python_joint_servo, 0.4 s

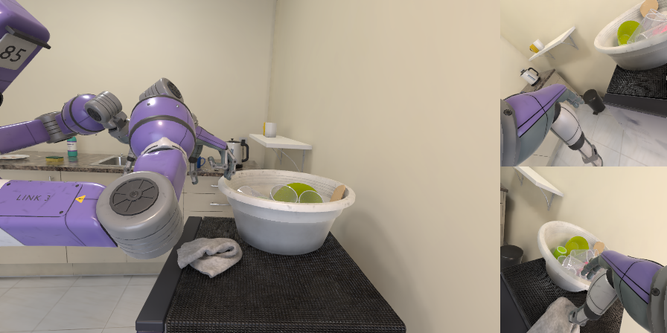R joints 114 57 -51 112 57 -109 63, 527 -293 210, 12 -1 -99, 89 -43 11, 72, tips 15 3 124, 24 90 126, 7 90 125, -10 40 66. L joints 130 21 -77 106 -110 100 -99, 499 -13 172, 0 0 -100, -100 0 0, 96, tips 15 12 123, 23 -106 124, 6 -106 125, -10 -40 66. Torso joints 415. Camera 82 -749 362, 79 59 -19, 61 -79 7
right.servo_j([1.984, 1.002, -0.882, 1.959, 1.002, -1.897, 1.103])
right.gripper.move(0.072)
right.move_thumb(0.015, 0.003, 0.124)
right.move_index(0.024, 0.090, 0.126)
right.move_middle(0.007, 0.090, 0.125)
right.move_ring(-0.010, 0.040, 0.066)
left.servo_j([2.277, 0.373, -1.341, 1.857, -1.926, 1.740, -1.733])
left.gripper.move(0.096)
left.move_thumb(0.015, 0.012, 0.123)
left.move_index(0.023, -0.106, 0.124)
left.move_middle(0.006, -0.106, 0.125)
left.move_ring(-0.010, -0.040, 0.066)
torso.move(0.415)

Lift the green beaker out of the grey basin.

right.servo_j([2.065, 0.745, -1.030, 1.554, 0.747, -1.841, 1.245])
right.move_index(0.024, 0.090, 0.125)
right.move_middle(0.007, 0.091, 0.125)
left.servo_j([2.274, 0.375, -1.342, 1.858, -1.927, 1.738, -1.732])
torso.move(0.416)
